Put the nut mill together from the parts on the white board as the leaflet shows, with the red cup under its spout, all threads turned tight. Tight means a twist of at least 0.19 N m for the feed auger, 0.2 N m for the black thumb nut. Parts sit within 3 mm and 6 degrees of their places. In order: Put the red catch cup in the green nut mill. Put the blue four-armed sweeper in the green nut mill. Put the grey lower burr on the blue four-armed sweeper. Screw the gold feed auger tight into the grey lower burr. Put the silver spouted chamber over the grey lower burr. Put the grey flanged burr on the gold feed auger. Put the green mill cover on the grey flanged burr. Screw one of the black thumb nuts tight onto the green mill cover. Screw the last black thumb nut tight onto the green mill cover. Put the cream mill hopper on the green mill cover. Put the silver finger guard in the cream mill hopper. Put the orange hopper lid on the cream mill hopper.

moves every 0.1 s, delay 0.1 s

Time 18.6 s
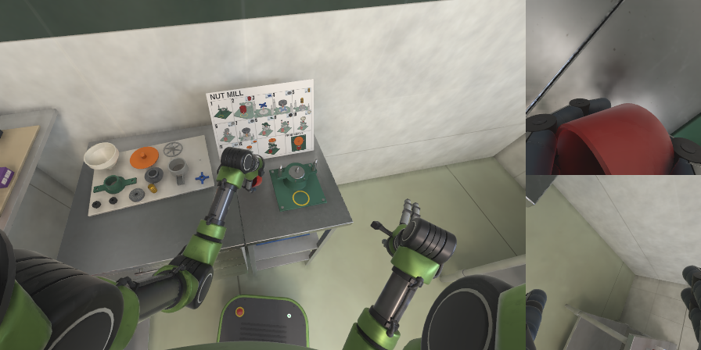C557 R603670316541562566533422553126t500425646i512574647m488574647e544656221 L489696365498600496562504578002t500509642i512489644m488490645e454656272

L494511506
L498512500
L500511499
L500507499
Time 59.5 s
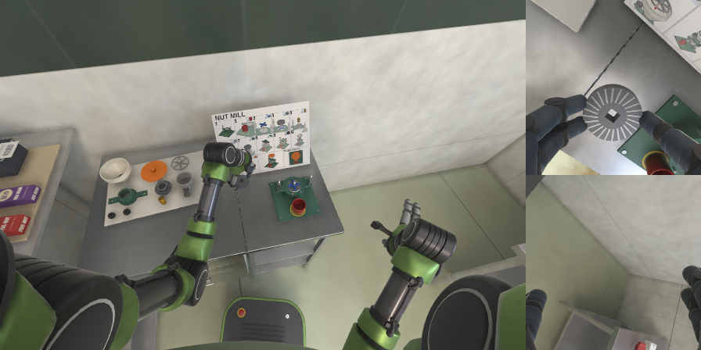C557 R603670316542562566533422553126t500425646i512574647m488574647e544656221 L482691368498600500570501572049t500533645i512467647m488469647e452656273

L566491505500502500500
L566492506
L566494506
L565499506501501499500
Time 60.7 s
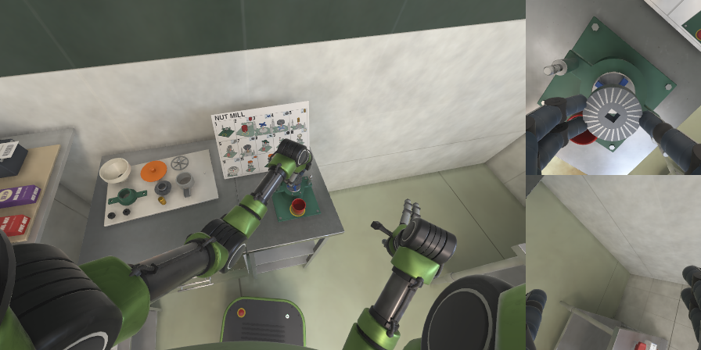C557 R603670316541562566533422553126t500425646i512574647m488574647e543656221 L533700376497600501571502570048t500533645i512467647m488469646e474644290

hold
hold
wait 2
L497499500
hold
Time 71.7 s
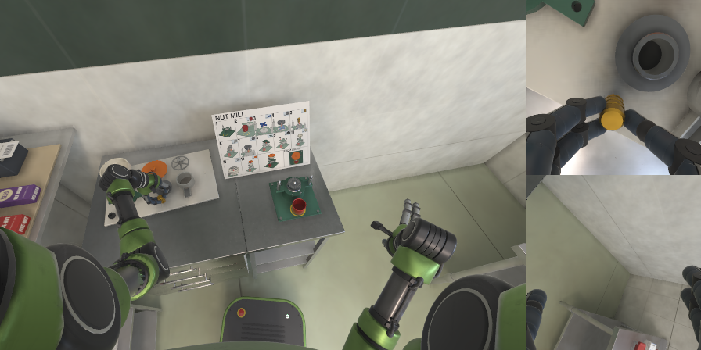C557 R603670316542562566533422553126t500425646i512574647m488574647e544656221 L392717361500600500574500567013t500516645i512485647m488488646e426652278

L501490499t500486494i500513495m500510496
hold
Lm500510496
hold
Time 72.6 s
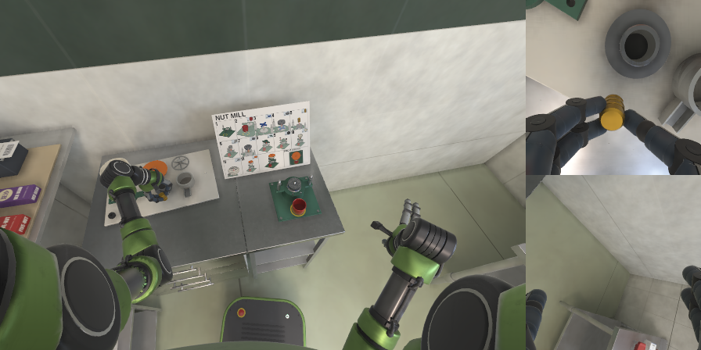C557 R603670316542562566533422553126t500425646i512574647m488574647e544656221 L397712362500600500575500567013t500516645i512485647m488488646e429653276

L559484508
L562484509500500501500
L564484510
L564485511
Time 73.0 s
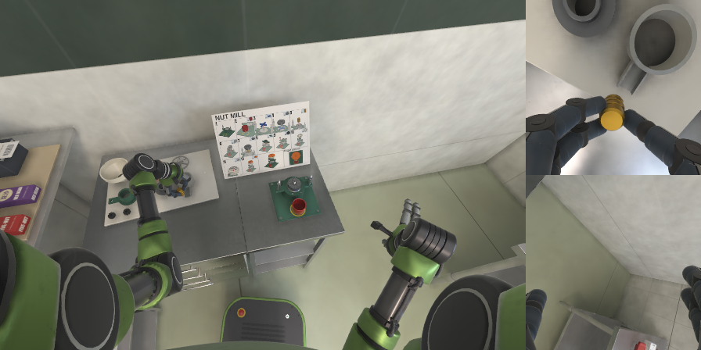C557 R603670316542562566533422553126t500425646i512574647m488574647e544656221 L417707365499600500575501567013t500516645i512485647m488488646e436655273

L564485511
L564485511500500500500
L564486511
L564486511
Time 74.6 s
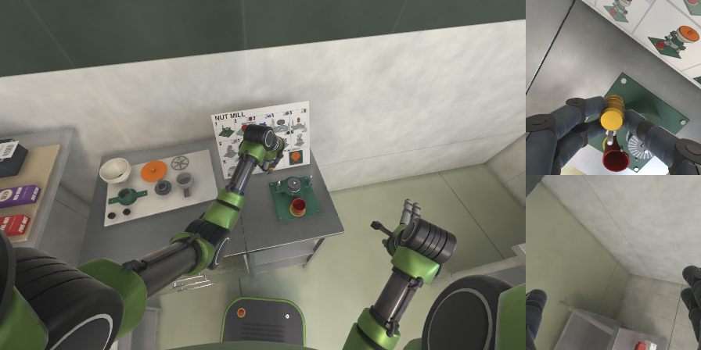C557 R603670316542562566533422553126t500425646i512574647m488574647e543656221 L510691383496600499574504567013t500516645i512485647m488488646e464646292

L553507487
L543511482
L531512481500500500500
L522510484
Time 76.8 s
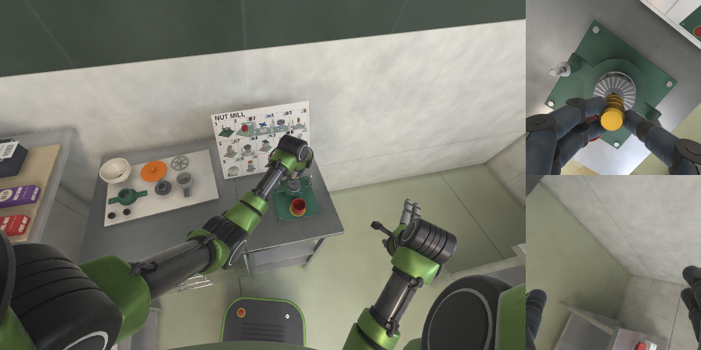C557 R603670316541562566533422553126t500425646i512574647m488574647e543656221 L533697376495600498574504567013t500516645i512485647m488488646e475643292

L499507499
L499507499
L499507498
L499506498500503500500
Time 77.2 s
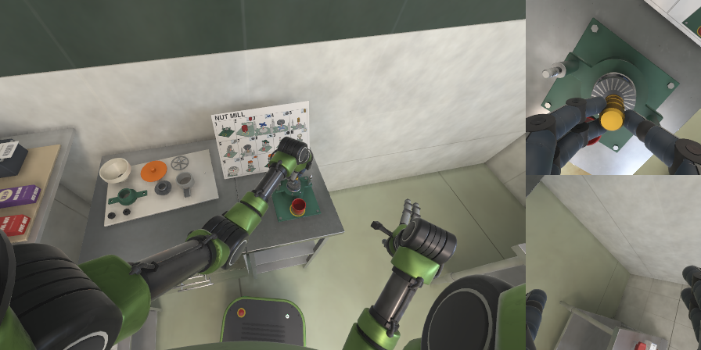C557 R603670316541562566533422553126t500425646i512574647m488574647e543656221 L533700376495600498574504567013t500516645i512485647m488488646e475643292

L499503498500520500500
L499501498500538500500
L499500498500551500500
L499500498500556500500
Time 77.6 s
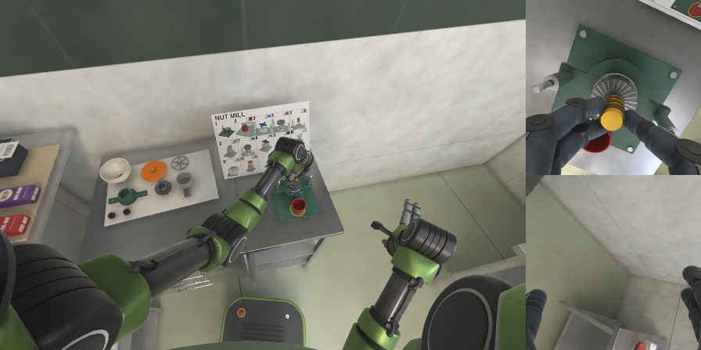C557 R603670316541562566533422553126t500425646i512574647m488574647e543656221 L533701376495600500590505544012t500516645i512485647m488489646e475642294

L499500498500557500500
L499500498500557500500
L499500498500557500500
L500500499499557500500
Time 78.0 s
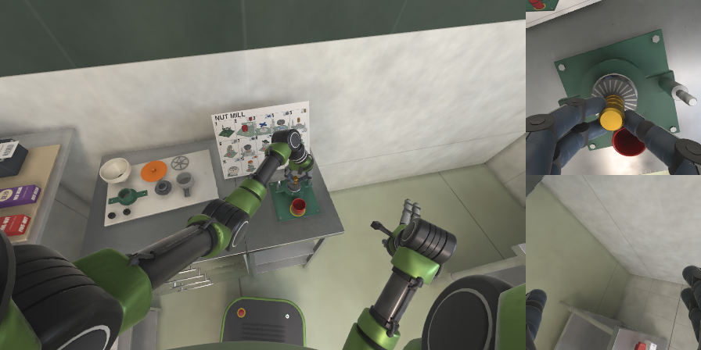C557 R603670316542562566533422553126t500425646i512574647m488574647e543656221 L533701375495600504597506475012t500516645i512484647m488489646e476637301

L500500499499557500500
L500500499499554500500
L500499498499538500500
hold
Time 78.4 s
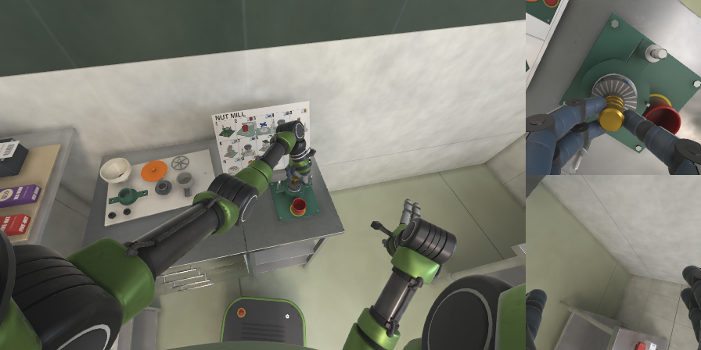C557 R603670316542562566533422553126t500425646i512574647m488574647e544656221 L533701376499600506560505420012t500516644i512484647m488488646e482624312

hold
L501499498500501500500
hold
L501500498t500491497i500512496m500508497
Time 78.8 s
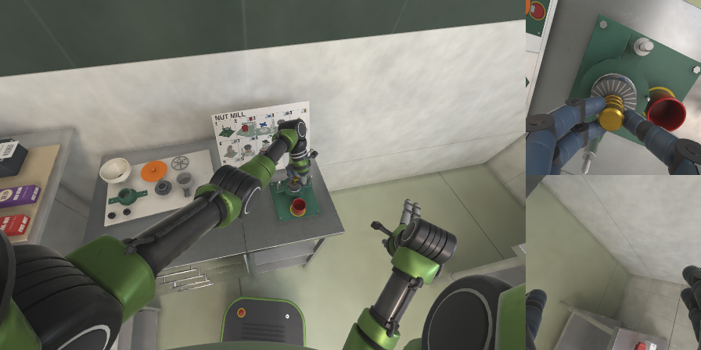C557 R603670316542562566533422553126t500425646i512574647m488574647e544656221 L532701375499600505552504414012t500515644i512484647m488488646e484620315

L501500498500499500500t500497499i500504499m500503499
L501500499501494501500t500501500i500499500m500499500
L502500499502477502500t500502500i500498500m500498500
L502500499504458504500t500504500i500497500m500497500
L502499499504442506500t500504500i500496500m500497500
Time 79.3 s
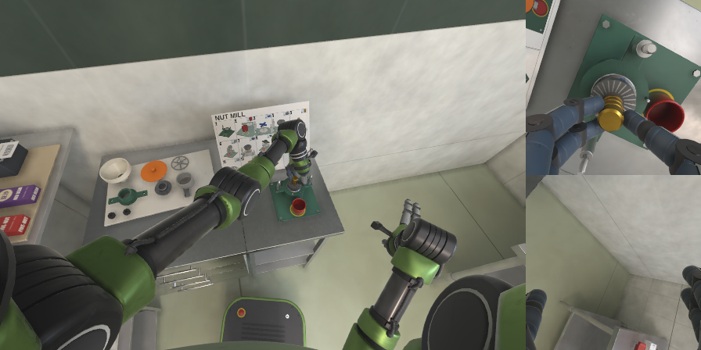C557 R603670316542562566533422553126t500425646i512574647m488574647e543656221 L532701375498600505559505420016t500517645i512482647m488486646e483622313

L501498499504434507500t500502501i500501500m500499500
L501498500503430507500t500498500i500504499m500502499
L501498500502429507500t500491498i500509498m500507498
L500498501500429506500t500486495i500512496m500511496
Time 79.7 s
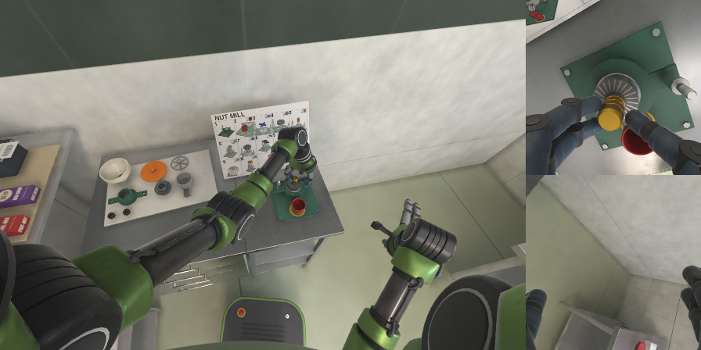C557 R603670316541562566533422553126t500425646i512574647m488574647e543656221 L532701375485599503597515482020t500520645i512482647m488483646e479633303

L500498502498431506500t500487495m500510497
L500498502499465505500t500487495i500511496m500508498
L500498499500512503500t500487495i500511496
L499497497501550501500m500506498
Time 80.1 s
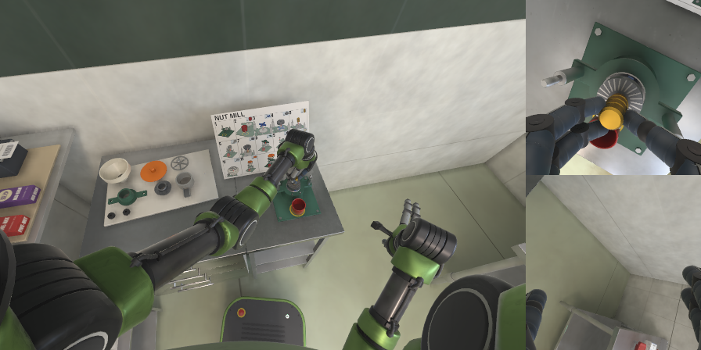C557 R603670316541562566533422553126t500425646i512574647m488574647e543656221 L533701376481597486581523554013t500516644i512484646m488489645e481633301

L498498497501567500500t500489496
L498498497500572500500
L498498497500573500500m500505498
L498498498500573500500
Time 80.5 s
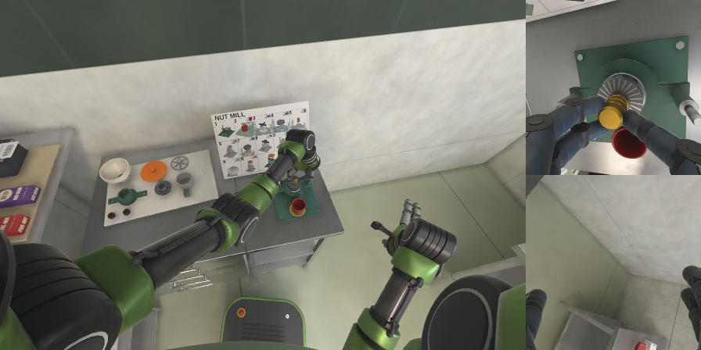C557 R603670316541562566533422553126t500425646i512574647m488574647e543656221 L533701375476597503596525489013t500516644i512484647m488489645e482632303

L498498498499572500500
L498497499499572500500
L499497499499572500500
L499498499499573500500
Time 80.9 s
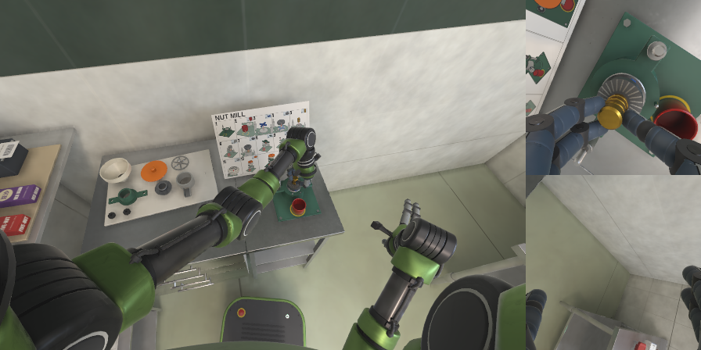C557 R603670316542562566533422553126t500425646i512574647m488574647e543656221 L532701375487597521552525418013t500516644i512484647m488489645e484629306

L499498499500573501500
L500497499500573501500
L500497499500572501500
L500497499499572501500
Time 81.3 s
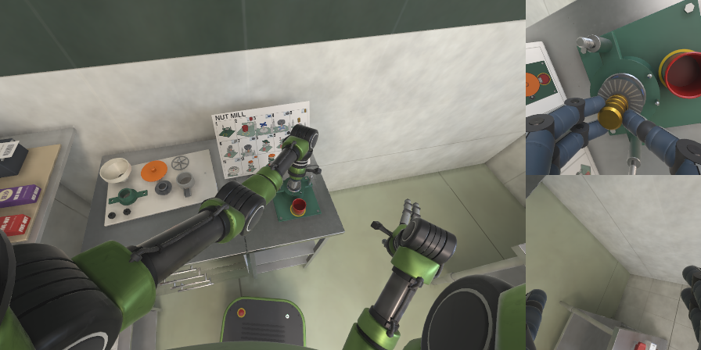C557 R603670316542562566533422553126t500425646i512574647m488574647e544656221 L532701375508597524469525408013t500516644i512484647m488489645e486626307

L501498499500573501500
L501498499500573501500
L501498498500573501500
L502498498500573501500
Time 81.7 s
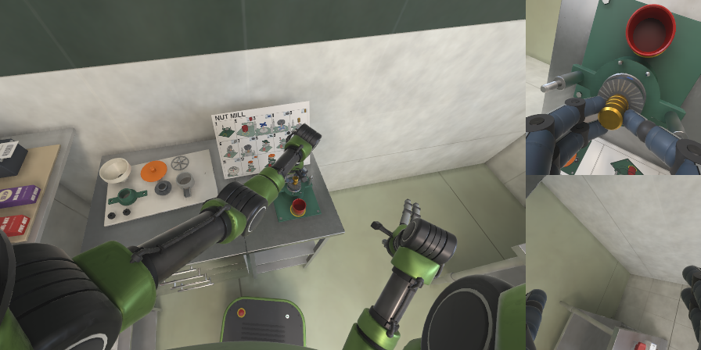C557 R603670315542562566533422553126t500425646i512574647m488574647e543656220 L532701376523597509409525466013t500516644i512484647m488489645e487626306

L502498498501573501500t500490496i500511496
L502498497501573501500
L501498497501573501500i500510496m500504498
L501498497501573501500
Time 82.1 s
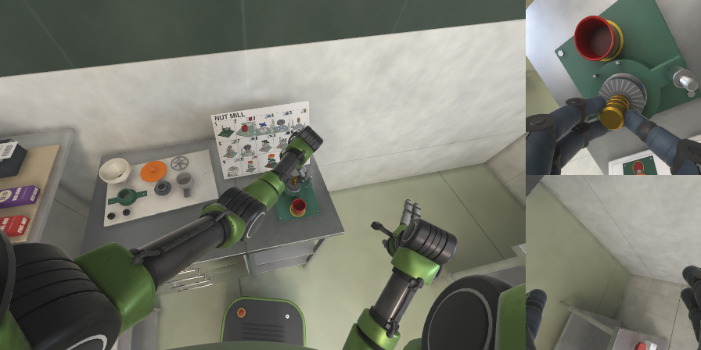C557 R603670315541562566533422553126t500425646i512574647m488574647e543656220 L532701376521597488417524549013t500518645i512485647m488490645e486629303

L501498497500573500500i500508497m500503499
L501498497500573500500t500495499i500504499m500501500
L500498497500571500500t500501500i500499500m500499500
L499498498501537499500t500502500i500498500m500498500
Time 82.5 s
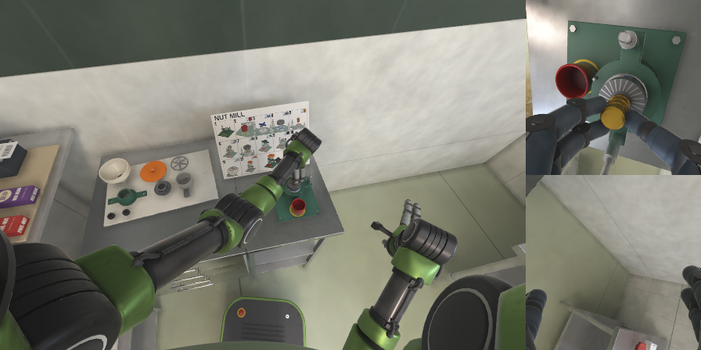C557 R603670315541562566533422553126t500425646i512574647m488574647e543656220 L532701376503597476487524596014t500518645i512485647m488490645e484632301

L497499499501489499500t500502500i500497500m500496500
L496500499501450499500t500503500i500496500m500496500
L496500499500433500500t500504500i500494500m500491501
L496500499500429500500t500504500m500491501
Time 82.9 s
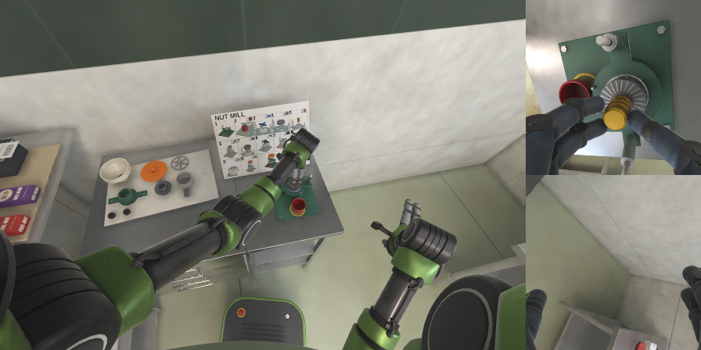C557 R603670316541562566533422553126t500425646i512574647m488574647e543656221 L532701376501597476494524597021t500523645i512482647m488487645e483633302

L497499499501428500500t500504500
L497498498501428500500t500501500i500498500m500496501
L498498497500428501500t500498500
L498498497500428501500m500498500
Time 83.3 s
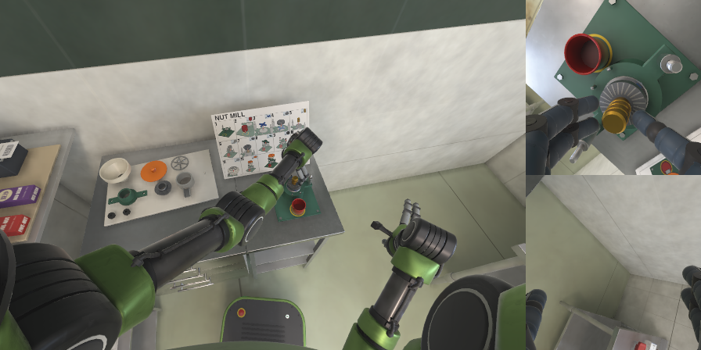C557 R603670316541562566533422553126t500425646i512574647m488574647e543656221 L532701376520597486421524557032t500527645i512478647m488479646e485630303

L498499497500428500500m500499500
L498500497500428500500
L499499497500428500500
L500498497499429500500
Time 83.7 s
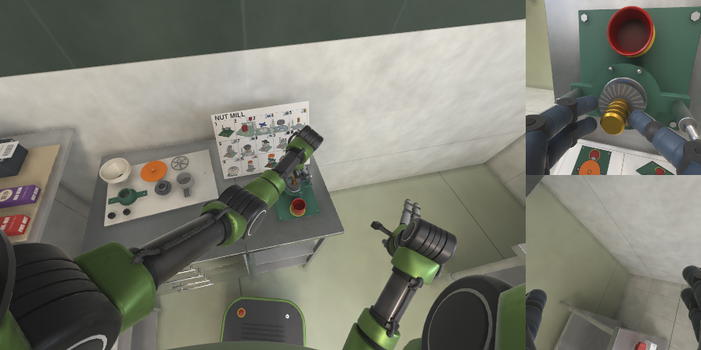C557 R603670316541562566533422553126t500425646i512574647m488574647e543656221 L532701375523597507407525474030t500524645i512477647m488477646e486627306

L500499497499429500500
L500498498500429500500
L500499498500428500500
L500499498500428499500
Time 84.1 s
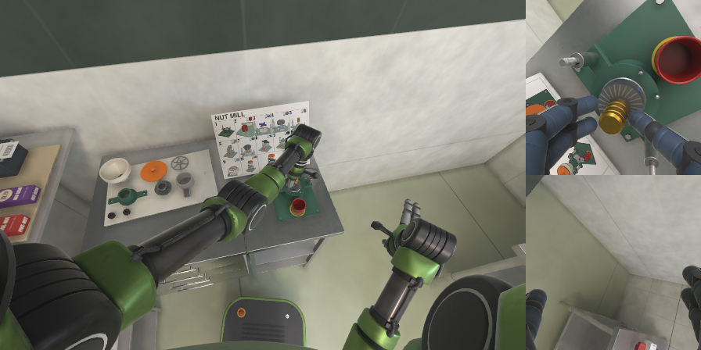C557 R603670316541562566533422553126t500425646i512574647m488574647e543656221 L532701375509597523461524411030t500524645i512477647m488477646e487625308

L500499499500428499500
L500499499500428499500
L501499499500428499500
L501499500500428499500
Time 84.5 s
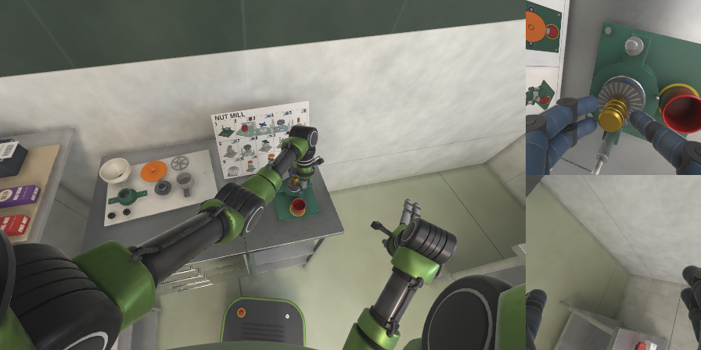C557 R603670316541562566533422553126t500425646i512574647m488574647e543656221 L533701375488597522545525414030t500524645i512477647m488477646e485627307

L500499501500428499500t500499500i500502500m500501500
L499500501500428499500t500495500i500506500m500505500
L499500501501429499500
L499499501501429499500t500495500i500506500m500505500
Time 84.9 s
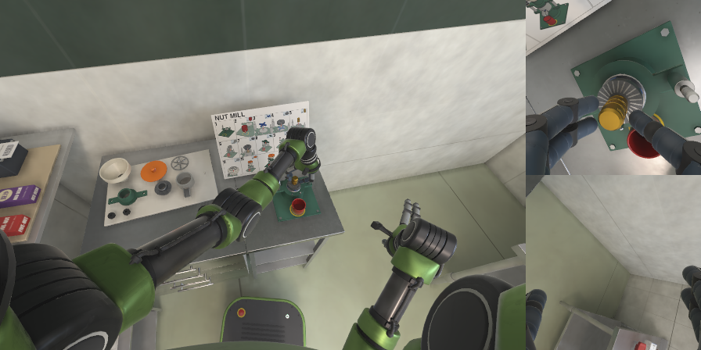C557 R603670316541562566533422553126t500425646i512574647m488574647e543656221 L533701376475597504595525481028t500523645i512479647m488478647e483630305

L499499500502429499500t500495500i500504500m500505500
L499499500502446499500t500498499i500502499m500501499
L500499500501470499500t500493497i500505498m500504498
Lt500489495i500509496m500507497
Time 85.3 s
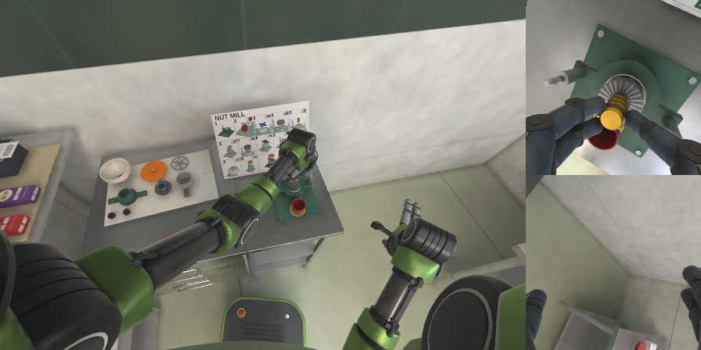C557 R603670316541562566533422553126t500425646i512574647m488574647e543656221 L533701376480597486578524558018t500519646i512484647m488484646e482633302

Lt500492497i500507497m500505498
Lt500495499i500506498m500502500
Lt500494499i500507498m500502500
Lt500492497i500508497m500504499
L499499498500507500500t500492497
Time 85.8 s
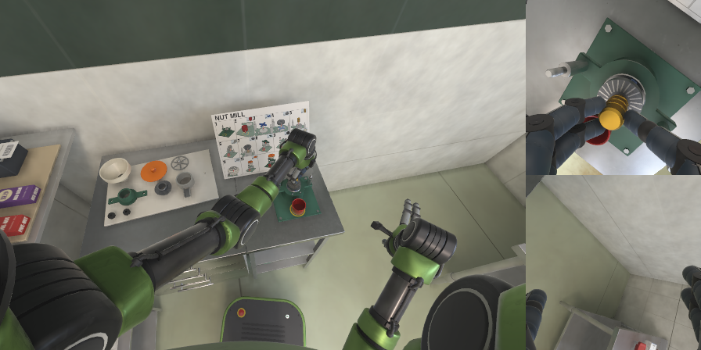C557 R603670316541562566533422553126t500425646i512574647m488574647e543656221 L533701376482597484572524565015t500517645i512484646m488486645e482633301

L499499497500529500500t500491497i500509497m500505498
L499499496500552501500t500491497i500510497
L499499496500567500500t500492497i500509497m500504499
L499499496500571500500t500490496i500510496m500505498
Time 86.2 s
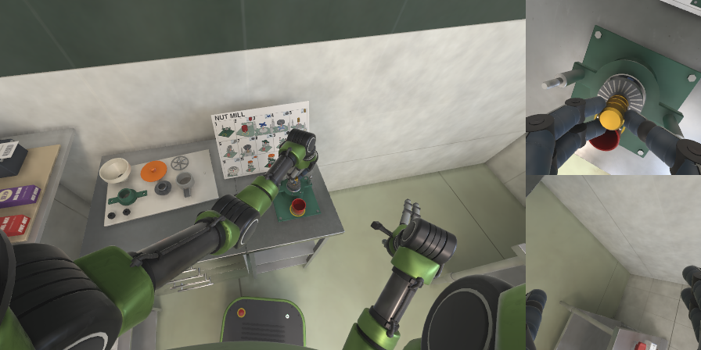C557 R603670316541562566533422553126t500425646i512574647m488574647e543656221 L533701376478597490588524541015t500517645i512485646m488487645e482633302

L499499496499572500500t500489496i500511496m500506498
L499499496499572500500t500488495i500512495m500507497
L498498497499572500500
L498498497499572499500
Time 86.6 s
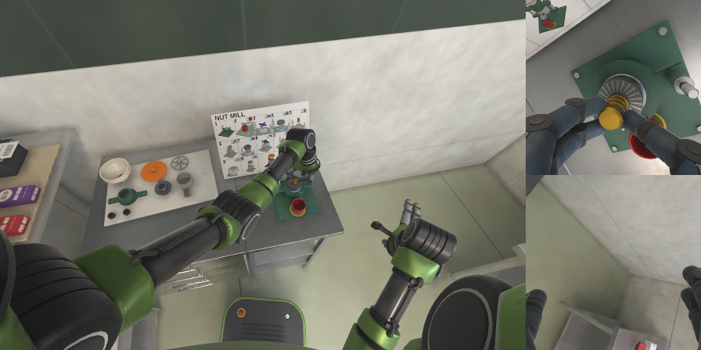C557 R603670316541562566533422553126t500425646i512574647m488574647e543656221 L533701375477597511587525458014t500516644i512484646m488487645e483630304

L498498498499572500500t500489496
L498498498499572500500
L498498499500572501500
L498498499500572501500
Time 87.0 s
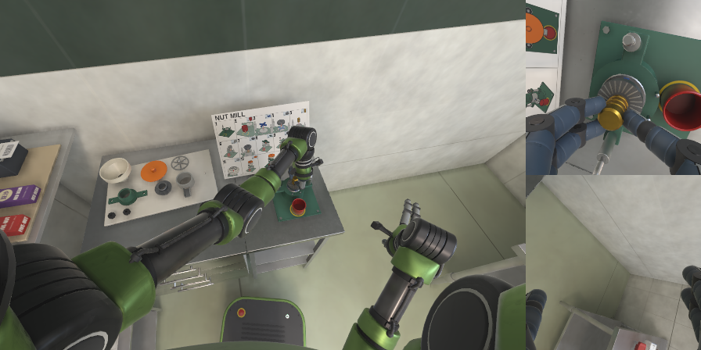C557 R603670316542562566533422553126t500425646i512574647m488574647e543656221 L532701375495597524522525405014t500516644i512484646m488487645e485627307

L499498499500572501500
L499498499500572501500
L499498500500572501500
L500498500500572501500
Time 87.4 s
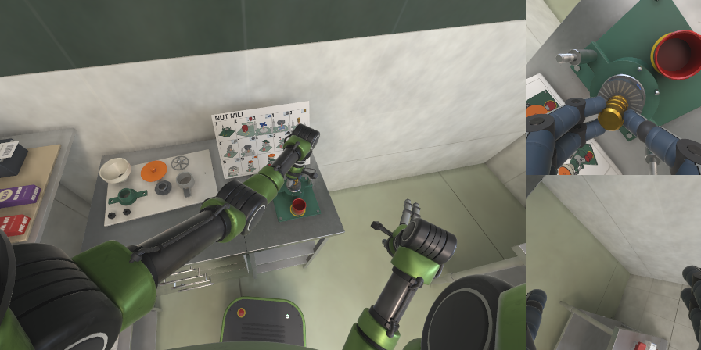C557 R603670316542562566533422553126t500425646i512574647m488574647e543656221 L532701375515597519440525424014t500516644i512484646m488487645e486626307

L501498500500572501500
L501498499501572501500
L501498499501573501500
L501499499501573500500
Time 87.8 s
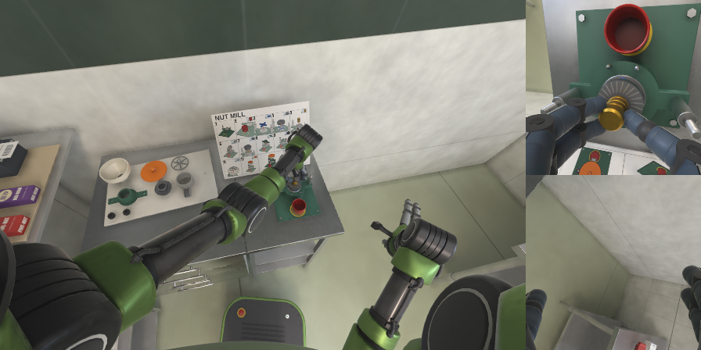C557 R603670315542562566533422553126t500425646i512574647m488574647e543656220 L532701375524597500403524497014t500517644i512485646m488487645e487627305

L502499499501573500500
L502499498501573500500
L502499498502573500500
L502499498501572499500t500492498i500506498m500504499
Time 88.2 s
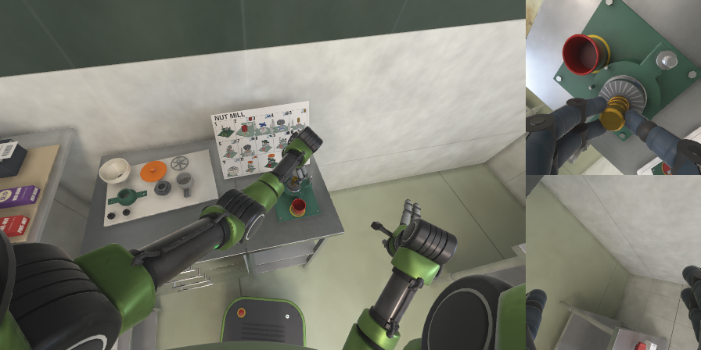C557 R603670315541562566533422553126t500425646i512574647m488574647e543656220 L532701376515597480438524574014t500518645i512486646m488488645e485630303

L502499497501572499500t500498500i500501500m500501500
L501499498501557499500t500501500i500498500m500498500
L499499498501513499500t500501499i500497500m500497500
L498500499501468499500t500502499i500496500m500495500
